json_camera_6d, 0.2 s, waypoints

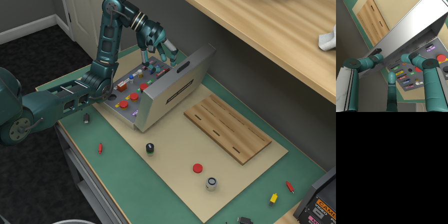R -12 -163 1157, 38 66 65, -85 -3 53, 44, tips 0 -30 152, 26 15 152, -26 15 152. Base. Camera 1900, 1 -67 -75
{"arm": {"position": [-0.012, -0.163, 1.157], "rotation": [-0.365, 0.750, -0.551, -0.850, -0.027, 0.527], "gripper": 0.044, "thumb": [0.000, -0.030, 0.152], "index": [0.026, 0.015, 0.152], "middle": [-0.026, 0.015, 0.152]}, "base": [0.000, 0.000, 0.000]}

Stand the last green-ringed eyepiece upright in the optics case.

{"arm": {"position": [0.008, -0.124, 1.111], "rotation": [-0.343, 0.761, -0.551, -0.845, 0.007, 0.535], "gripper": 0.044, "thumb": [0.000, -0.030, 0.152], "index": [0.026, 0.015, 0.152], "middle": [-0.025, 0.015, 0.152]}, "base": [0.000, 0.000, 0.000]}
